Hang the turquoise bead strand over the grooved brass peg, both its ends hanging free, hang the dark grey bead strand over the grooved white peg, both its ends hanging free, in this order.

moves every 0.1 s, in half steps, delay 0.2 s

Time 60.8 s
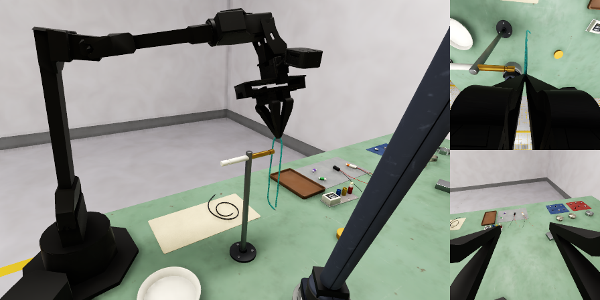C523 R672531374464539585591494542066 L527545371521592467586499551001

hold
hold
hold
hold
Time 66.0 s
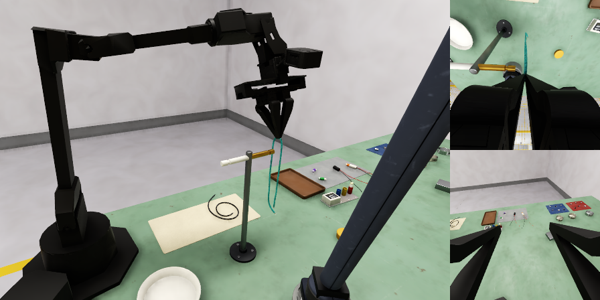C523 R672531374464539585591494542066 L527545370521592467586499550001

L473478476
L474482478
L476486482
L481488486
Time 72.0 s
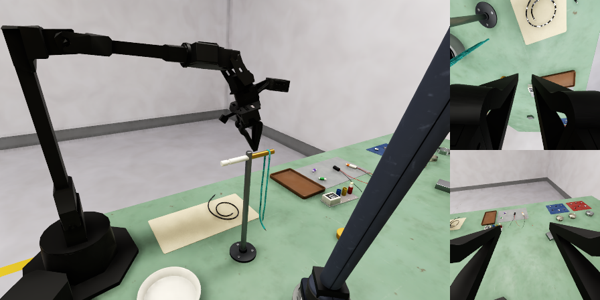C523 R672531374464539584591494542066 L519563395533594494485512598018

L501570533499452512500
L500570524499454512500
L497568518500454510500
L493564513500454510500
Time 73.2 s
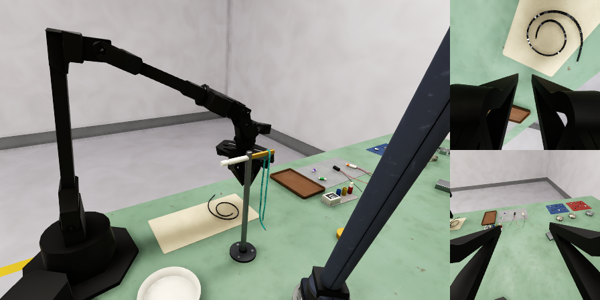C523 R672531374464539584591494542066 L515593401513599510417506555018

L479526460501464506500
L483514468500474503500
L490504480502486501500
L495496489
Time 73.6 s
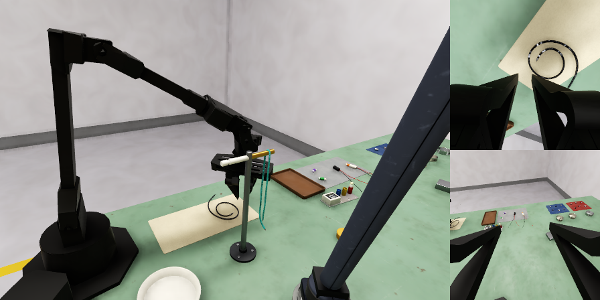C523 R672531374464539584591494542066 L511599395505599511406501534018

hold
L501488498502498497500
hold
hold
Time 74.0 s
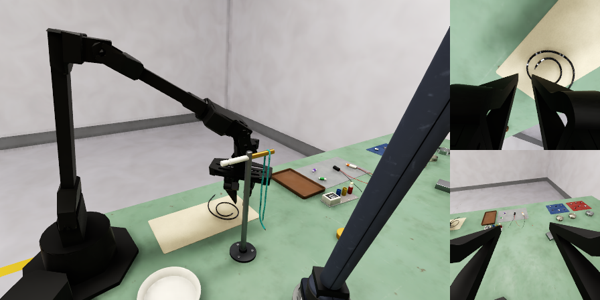C523 R672531374464539584591494542066 L510600393503599511404500530018

L506500505500500497500
L510512507496500499500
L512526511492500501500
L512534511489500502500
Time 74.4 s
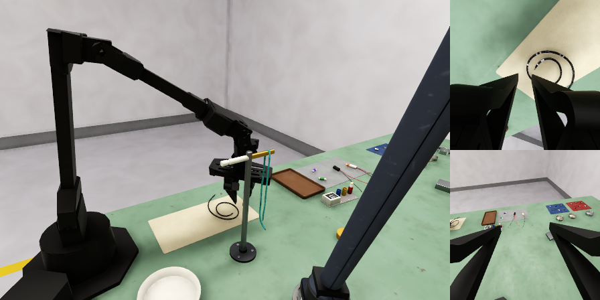C523 R672531374464539584591494542066 L510600393503599511404500529018

L506536509492500501500
L501536506
L500530503498500499500
L497526500
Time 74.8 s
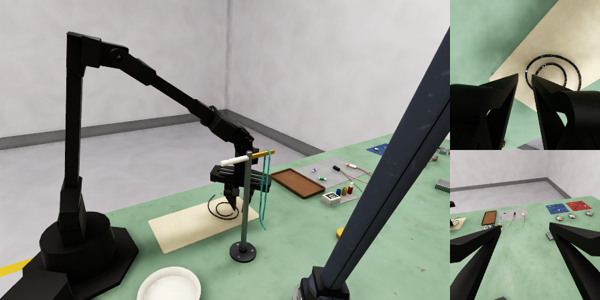C523 R672531374464539584591494542066 L510607394500600505404499529018

L496518499
hold
hold
L497508500500498500483
hold
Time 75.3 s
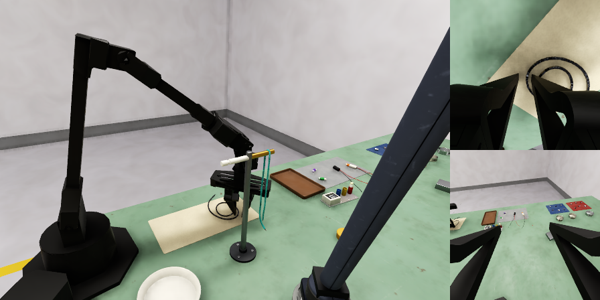C523 R672531374464539584591494542066 L510610394501600505404499529017

hold
hold
hold
hold
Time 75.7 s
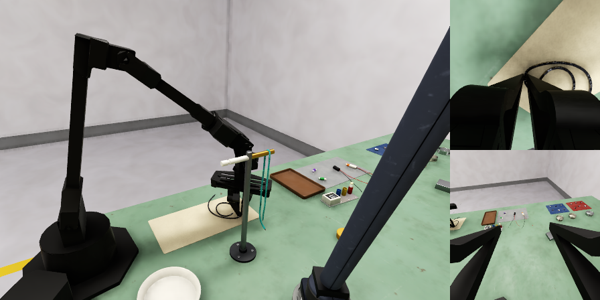C523 R672531374464539584591494542066 L510610394502600505404501529002

L496494502500500500500
L503468507502500497500
L506444509504500495500
L507426507
L511404513507506487500
L507388517507516483500
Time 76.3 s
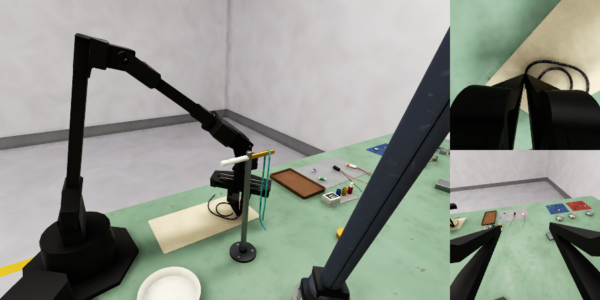C523 R672531374464539584591494542066 L509609394500600504404499529001

L504374522508528479500
L500358527510536475500
L498350530510540473500
L498346533511542471500
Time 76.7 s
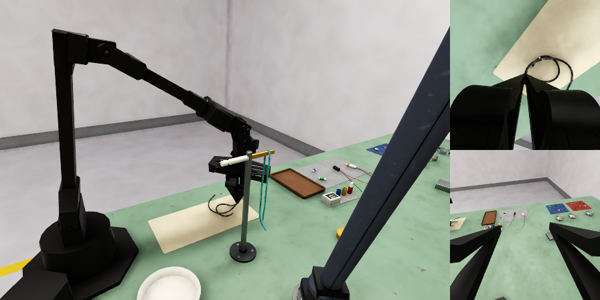C523 R672531374464539584591494542066 L509598395504600505407502536001

L497346532511542471500
L495348531513542472500
L492348529512542474500
L488348526512544474500
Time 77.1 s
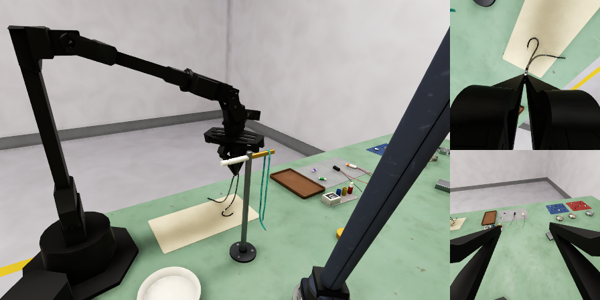C523 R672531374464539584591494542066 L508579399516599505419510558001

L487354518510544473500
L484362505511544471500
L480378490512542474500
L478392476511544478500
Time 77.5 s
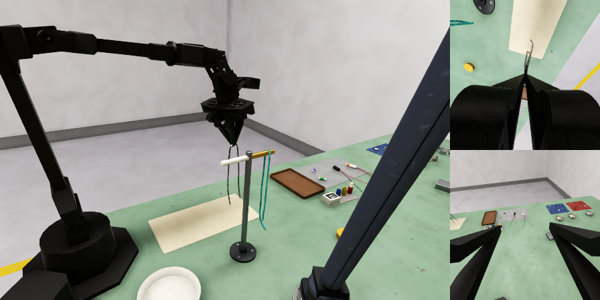C523 R672531374464539584591494542066 L506561403527596503437516576001

L474410461511544485500
L470428446509548491500
L466442431507550493500
L463450421507550493500
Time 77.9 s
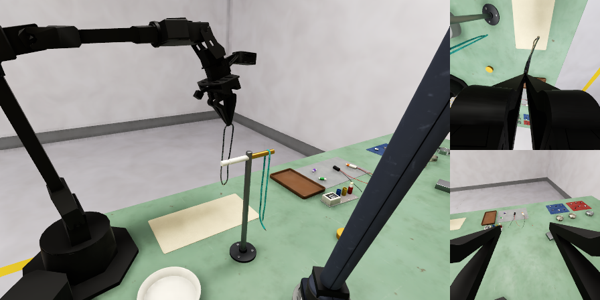C523 R672531374464539584591494542066 L503548401536593498459518590001

L458456411507550493500
L453466404508550496500
L453474402507550497500
L457480402507550497500
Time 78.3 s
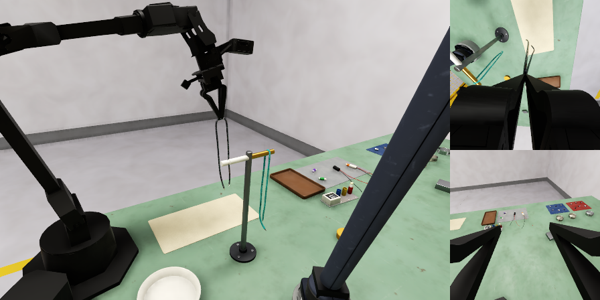C523 R672531374464539584591494542066 L498542391535593490485516598001

L465484405507550497500
L468486411507550497500
L474490417506550495500
L480494426506552495500
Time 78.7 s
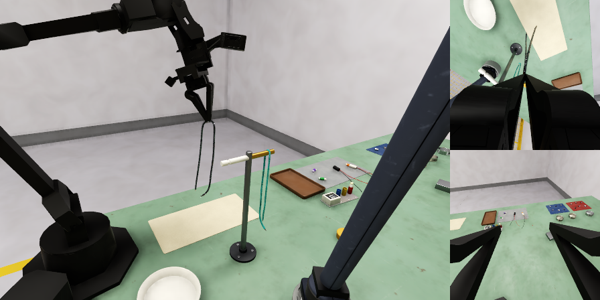C523 R672531374464539584591494542066 L492540377532594484512513598001

L488498435506552495500
L495500442506550492500
L502506447505550494500
L507512453505550494500
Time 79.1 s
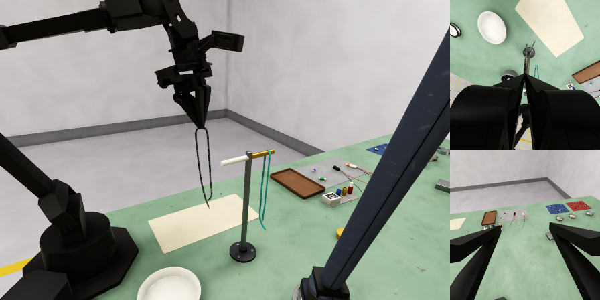C523 R672531374464539584591494542066 L490540365527594479539509592001

L512516457504550495500
L518518458504550495500
L521520461504550495500
L522520459504548495500
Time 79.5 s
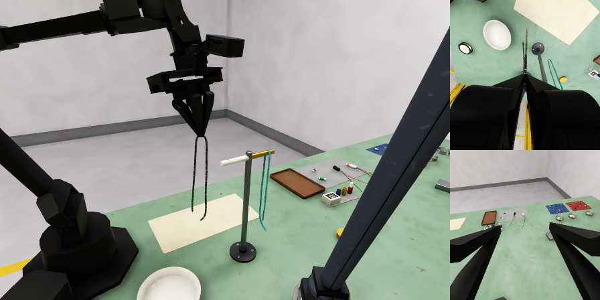C523 R672531374464539584591494542066 L490541358523594475563505578001

L521518464504542495500
L518514471502532497500
L514510481501522496500
L509504487500512497500
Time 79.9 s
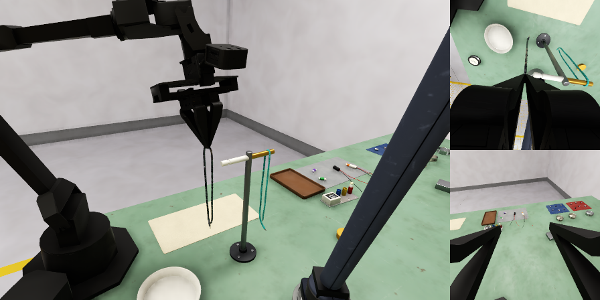C523 R672531374464539584591494542066 L493544352518594471581502559001

hold
L504500495
hold
hold
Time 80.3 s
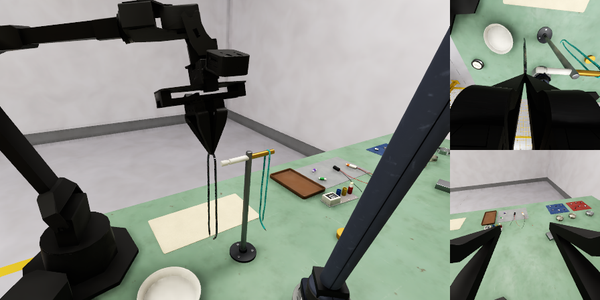C523 R672531374464539584591494542066 L494546350516594470586501551001

hold
hold
hold
hold
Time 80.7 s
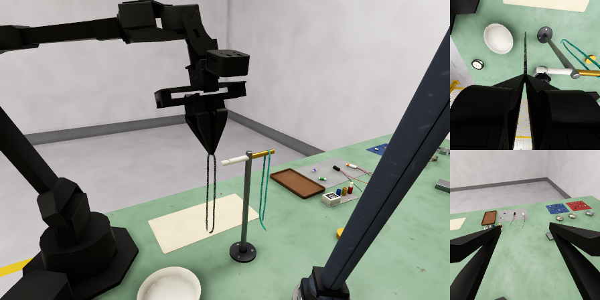C523 R672531374464539584591494542066 L494546350516594470586501551001

hold
hold
hold
hold
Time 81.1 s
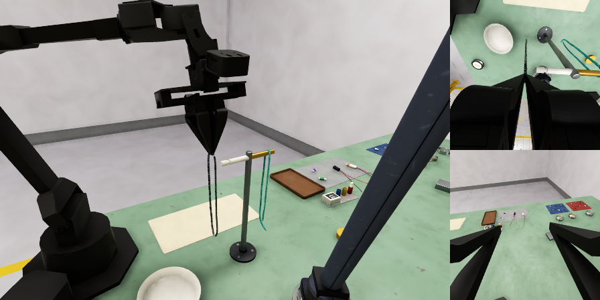C523 R672531374464539584591494542066 L494546350516594470586501551001

hold
hold
hold
hold
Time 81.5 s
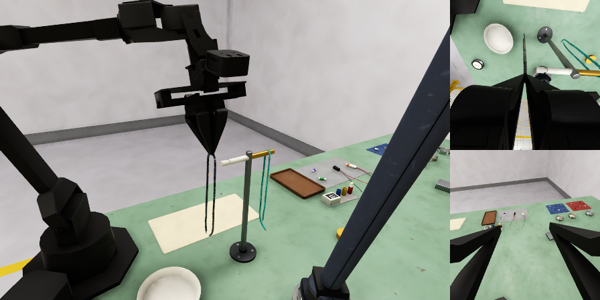C523 R672531374464539584591494542066 L494546350516594470586501551001

hold
hold
hold
hold
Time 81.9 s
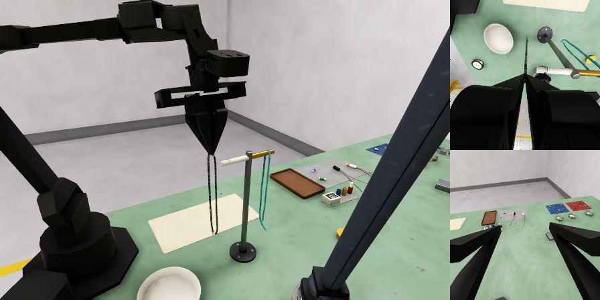C523 R672531374464539584591494542066 L494546350516594470586501551001

hold
hold
hold
hold
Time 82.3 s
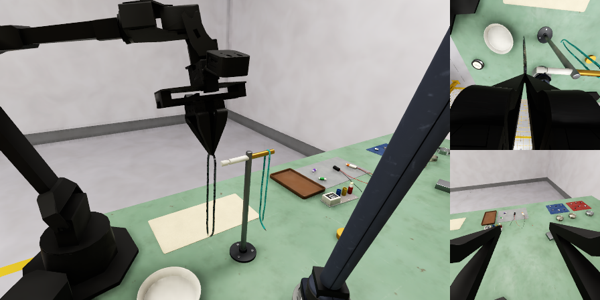C523 R672531374464539584591494542066 L494546350516594470586501551001

hold
hold
hold
hold
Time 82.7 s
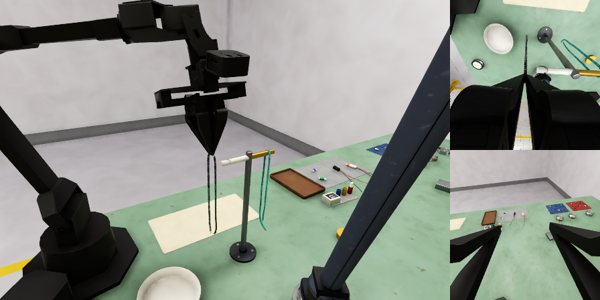C523 R672531374464539584591494542066 L494546350516594470586501551001

hold
hold
hold
hold
